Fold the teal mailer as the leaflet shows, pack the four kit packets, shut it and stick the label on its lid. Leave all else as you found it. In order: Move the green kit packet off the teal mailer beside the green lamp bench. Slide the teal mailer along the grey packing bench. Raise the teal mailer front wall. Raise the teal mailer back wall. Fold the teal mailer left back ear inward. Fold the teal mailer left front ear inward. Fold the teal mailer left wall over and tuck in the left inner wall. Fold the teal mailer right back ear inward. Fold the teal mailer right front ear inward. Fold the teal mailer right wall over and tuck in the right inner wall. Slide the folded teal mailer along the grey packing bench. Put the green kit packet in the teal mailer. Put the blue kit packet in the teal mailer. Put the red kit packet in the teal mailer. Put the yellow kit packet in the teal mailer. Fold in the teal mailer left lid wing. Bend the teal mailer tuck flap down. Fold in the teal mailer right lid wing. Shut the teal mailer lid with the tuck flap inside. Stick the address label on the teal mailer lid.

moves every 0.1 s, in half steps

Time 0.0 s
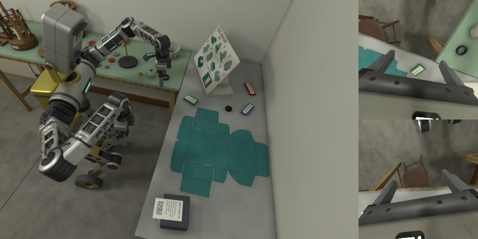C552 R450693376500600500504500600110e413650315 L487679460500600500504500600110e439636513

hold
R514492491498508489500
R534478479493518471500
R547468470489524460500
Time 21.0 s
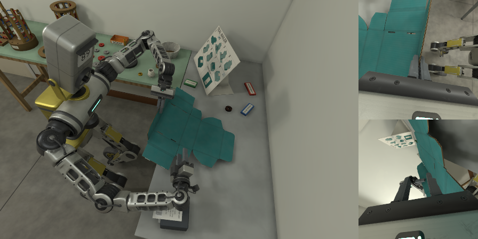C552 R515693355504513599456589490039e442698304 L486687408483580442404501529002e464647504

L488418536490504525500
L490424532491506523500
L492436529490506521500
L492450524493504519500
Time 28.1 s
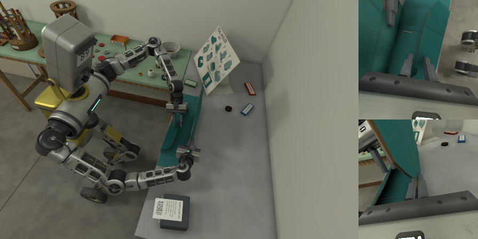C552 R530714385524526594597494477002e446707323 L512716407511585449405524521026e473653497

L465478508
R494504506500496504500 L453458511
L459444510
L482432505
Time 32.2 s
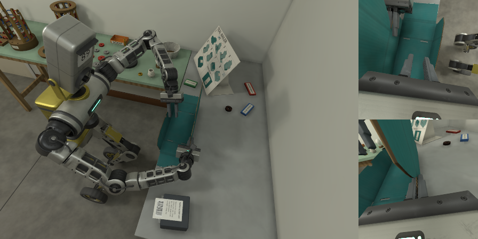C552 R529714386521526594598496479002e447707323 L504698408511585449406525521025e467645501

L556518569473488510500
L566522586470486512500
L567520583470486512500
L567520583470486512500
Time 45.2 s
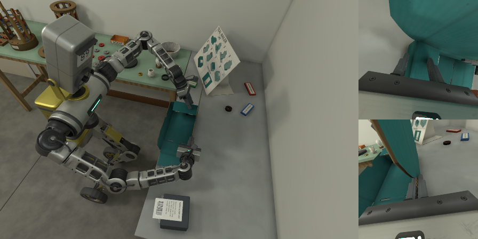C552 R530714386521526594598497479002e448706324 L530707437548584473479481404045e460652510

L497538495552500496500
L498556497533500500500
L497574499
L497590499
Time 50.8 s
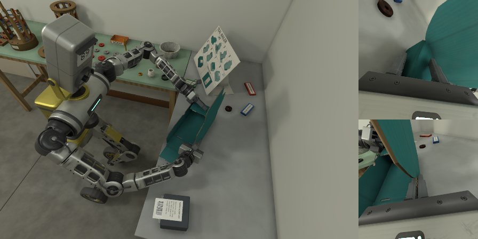C552 R540714384549527583586498449002e444710322 L553710435575539446481435426055e461668511

L492542505498498501500e489544505
L490552506e485550507
L493552504e491546501
Le498542497
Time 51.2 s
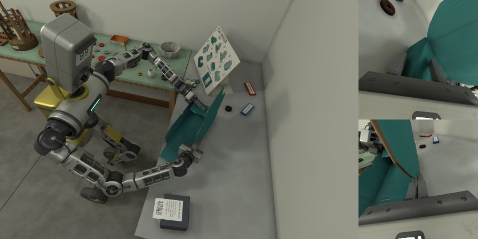C552 R540714384549527583586498449002e444710322 L551711436575540447480437425055e458671512

L504546500
hold
L504542500493496504489
L508526502502498503500
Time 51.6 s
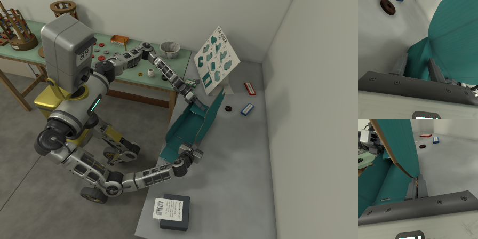C552 R540714384549527583586498449002e444710322 L550712436574541447481437424049e459671512

L511508502512500500500
L512506500519504497500
L512510497519504500496e517482489
Re498500501 L507516496522504501500e518478487
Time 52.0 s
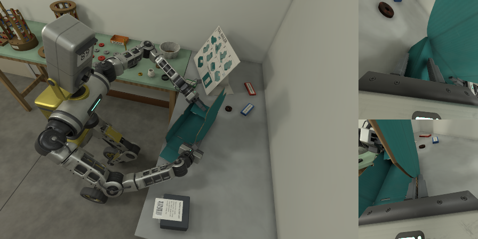C552 R540714383550527583586498449002e444710321 L552711436572547450477448418045e460667511

L502522496528506503490e518480484
Re499500503 L501528497531510504500e520480483
L497526492528512503508
L497524495518506505500
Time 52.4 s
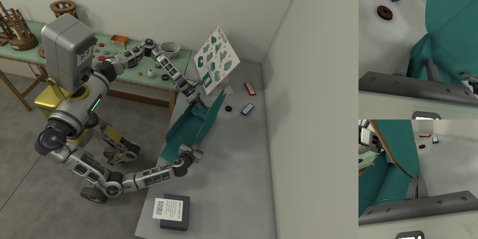C552 R540714383550526583586498449002e444710322 L551714435569557455471464411045e464662508

L498522497508502505500
hold
hold
R500502500500500500500 L500502500500500500500
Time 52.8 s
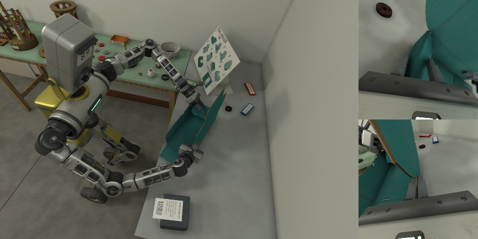C552 R540714383550526583586498449002e444710322 L551714435568558455471465411045e464662508

hold
hold
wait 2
L503506498513508501500
L504510495525514503500
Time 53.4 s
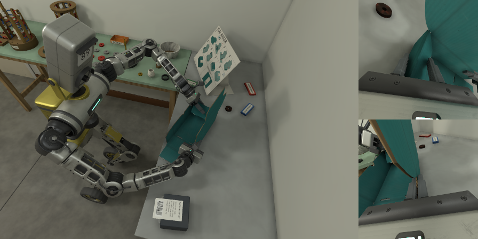C552 R540714383550526583586498449002e444710321 L551714435567559456469468410045e465661507

L501514494528518503500
L496518498531518504500
L494522499532518506500
L494524502531518508500
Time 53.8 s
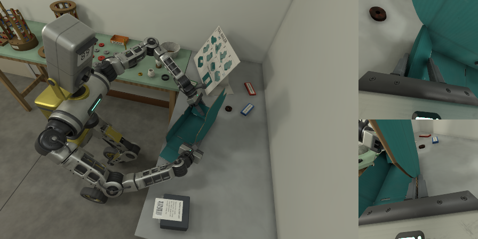C552 R540714383550526582586498449002e444710321 L551716434561569462458487410045e468657503

L497524502530516517500
L499524503528512522500
L504522500524510523500e530482457
L510520496520508520500
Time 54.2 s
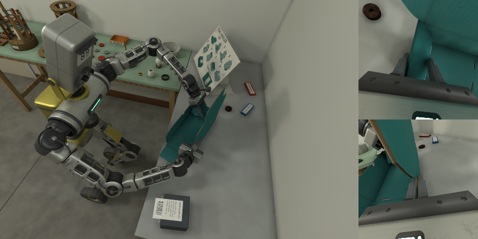C552 R540714383550526582586498449002e444710321 L551717433548583470450497413046e473653496

L521518489515504512500
R501502502 L530516483
L523514488
L513512494502500499497
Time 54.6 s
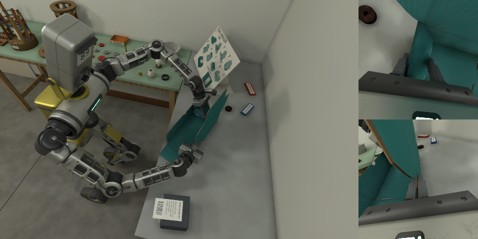C552 R541714383552526581585498447002e443710321 L555718431542587473448499414047e477653490

hold
L505512497503498498500
hold
L505510497
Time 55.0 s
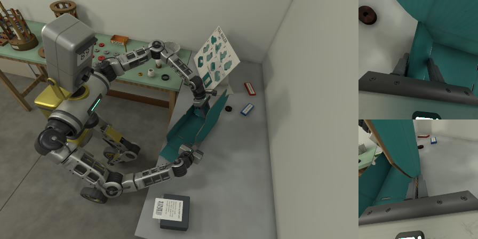C552 R541714383552526581585498447002e443710321 L555718431542587473448499415046e478653490

hold
hold
L508508502502500499490
L513506509502502499490
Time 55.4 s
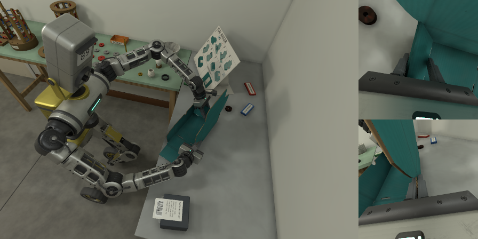C552 R541714383552526581585498447002e443710321 L555718431542587473448499415041e478653490

L513504513501502497490
L512504516502500496490
L511502514505498497490
L509500511505498497490
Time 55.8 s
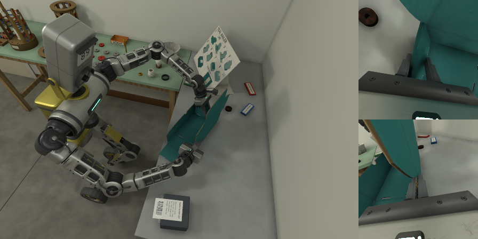C552 R541714383552526581585498447002e443710321 L556718433541587471446497416033e477654490

L510500508505498497490
L509498506505498497490
L506498506505496497490
L505496504505496497490
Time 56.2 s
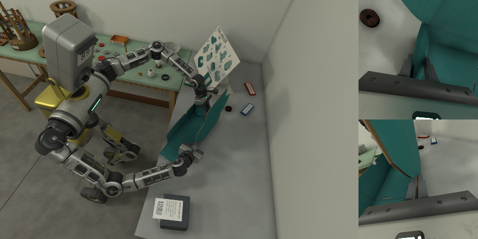C552 R541714383552526582585498447002e443710322 L557718433541587471446498416027e477654491

L505498504503498498490
L507498503503498498490
L506498501503498498490
L506498501505498497490
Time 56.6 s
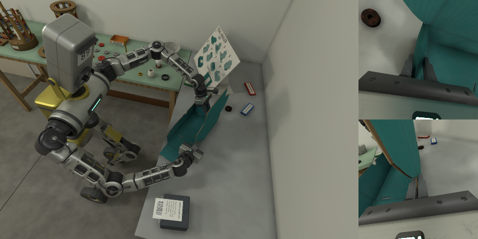C552 R541714383552525582585498447002e443710322 L557718434541587471446498416023e477654491

L504498500503498498490
R497502502 L504498500503498498490
hold
hold
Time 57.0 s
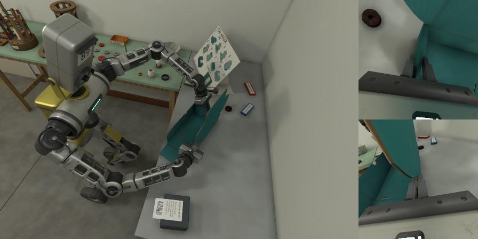C552 R541714383552525582585498447002e443710322 L557718434541587472446498416020e477654491

L504498500503498498490
hold
L503498498502498496491
L503498498502498496491
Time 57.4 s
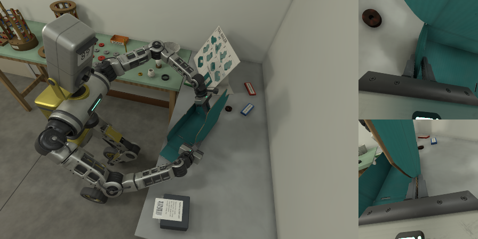C552 R541714383552525582585498447002e443710321 L557718434541587472446499416017e477654491

L505498497502498499491
hold
L503498493501498497494
L503496493501498497495
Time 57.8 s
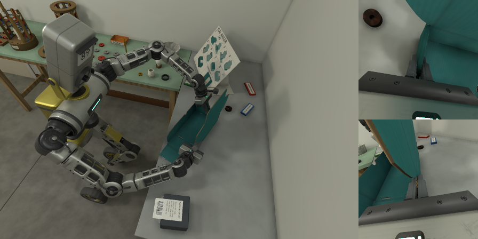C552 R541714382551526582585498447002e443710321 L557718435541587473446499416009e477654491

L503496493499498498495
hold
hold
hold
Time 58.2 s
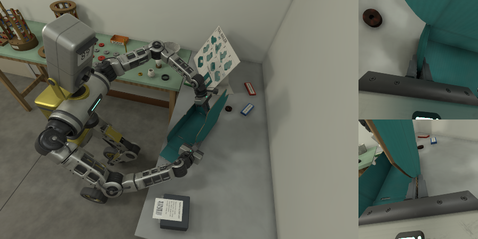C552 R541714382551526582585498447002e443710321 L557718435541587473446500416008e477654491

L508498490499498498509
L512500485
L514504484499500498509
L514504484
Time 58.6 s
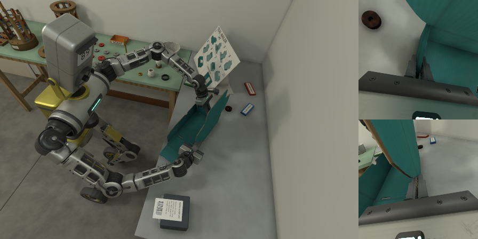C552 R541714382552526581584498446002e443710321 L558718434541587472445499416011e478655489

L514508484502502499509
L513510483
L508508486501500497509
hold
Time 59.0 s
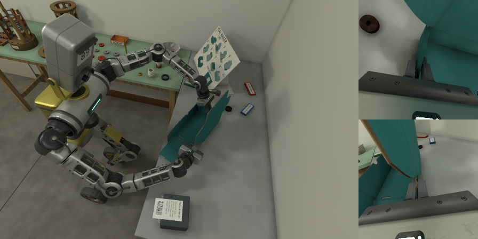C552 R541714382553526581584498446003e443710321 L560719432541587472444500417013e479655487

L501506490500500500509
hold
hold
L508506490
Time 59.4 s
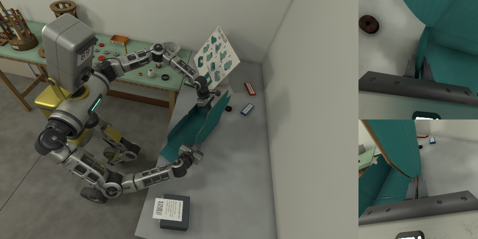C552 R541714382553526581584498446003e443710321 L560719432541587472444499417013e480656487

L512506490
L515506490
L515504490501502497500
L512502493
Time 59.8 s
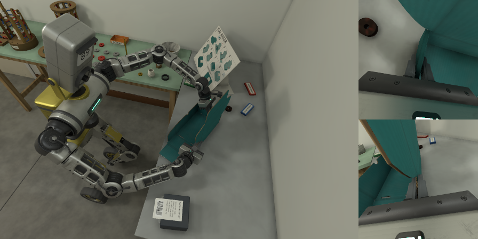C552 R541714382553526581584498446003e443710321 L563720431541587471443499418013e481657485

hold
hold
hold
L493498504500498500490
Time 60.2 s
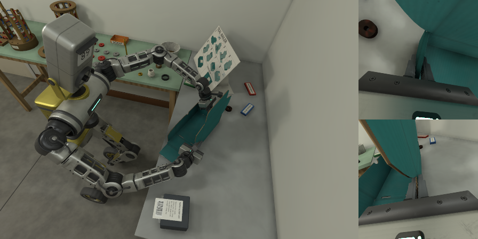C552 R541714382552526581584498446003e443710321 L563720431541587471443500418012e481657484

L483496511500496500500
L481494512
L482492509500496500500
L487492506
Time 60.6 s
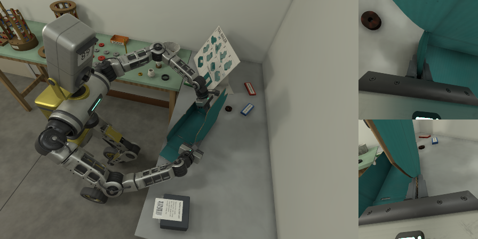C552 R540714383550526583586498448002e443710322 L559720434542587474446501416008e479655488

L494492502497500499500
hold
L499492498
hold
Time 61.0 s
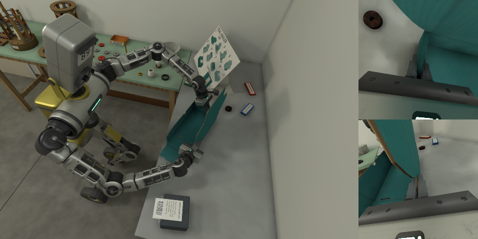C552 R541713384550525583586498449002e443710322 L559719434542587475447502416008e478654489

hold
hold
L499504498496502500509
L499512498
L500522500
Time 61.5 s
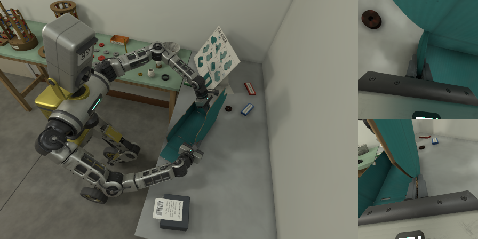C552 R541714383550526582586498448002e443710322 L559720434542587473446500416009e478655489

L500528500498502501509
L498540501e505506492
L498550501e505510492
L498550501e503520498
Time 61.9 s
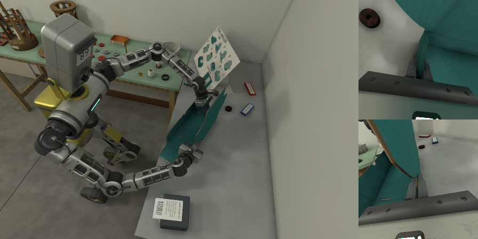C552 R540714383551526582585498448002e444710322 L559721434542587473446500416009e479655488

Le503520501
hold
hold
L500542500
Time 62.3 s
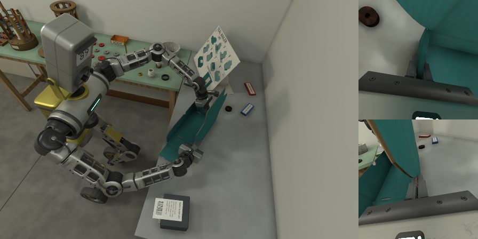C552 R540714383551526582585498448002e443710322 L558722434541587474446500416009e479656488

hold
hold
hold
hold
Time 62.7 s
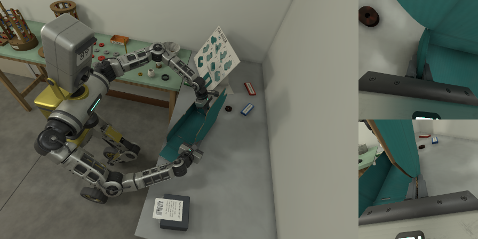C552 R540714383551526582585498448002e443710322 L558722434541587474446500416009e479656488

hold
hold
hold
hold
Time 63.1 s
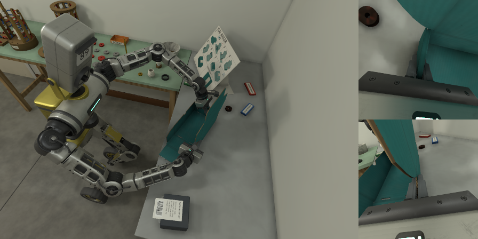C552 R540714383551526582585498448002e444710322 L558722434541587474446500416009e479656488

hold
L500538500498502497517
L500532500
L500524500
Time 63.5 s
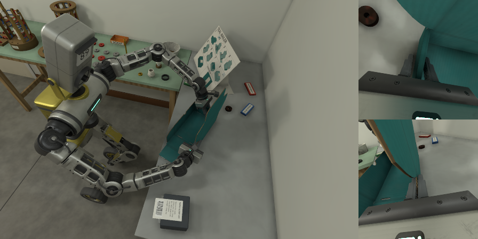C552 R540714383550526582585498448002e443710322 L558722434540588474445500416026e479656488

L503520501
hold
hold
hold
